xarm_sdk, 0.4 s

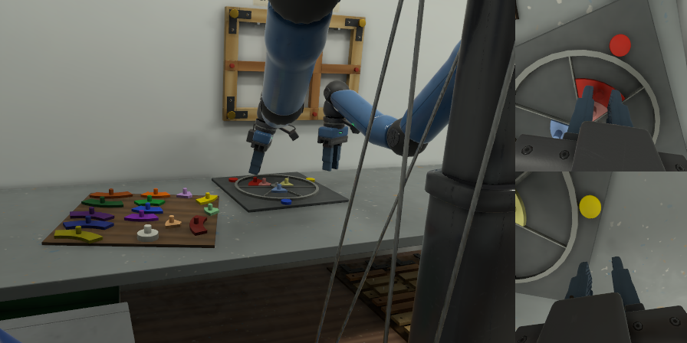R 617 -177 77, 0 0 -100, 46 -89 0, 28. L 684 48 61, 10 18 -98, 86 -50 0, 21. Base. Camera -569 533 409, 90 -36 -26, -36 -93 4
right.set_servo_cartesian([617.4, -177.4, 76.7, -179.8, 0.0, 27.5])
right.set_gripper_position(256)
left.set_servo_cartesian([683.7, 47.5, 61.2, -179.8, -12.0, 59.7])
left.set_gripper_position(192)
base.move(0.0, 0.0, 0.0)

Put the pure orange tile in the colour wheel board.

right.set_servo_cartesian([617.4, -177.4, 76.7, -179.8, 0.1, 27.5])
left.set_servo_cartesian([679.2, 81.7, 77.3, -179.8, -12.0, 70.4])
left.set_gripper_position(256)
